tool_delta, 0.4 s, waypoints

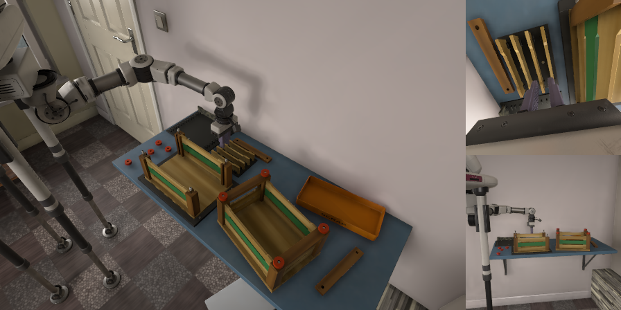R -30 769 852, 0 100 -1, -66 0 -75, 20. Base. Camera 873, 0 70 71, 100 -1 0

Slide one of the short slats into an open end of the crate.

R505485509501500500500
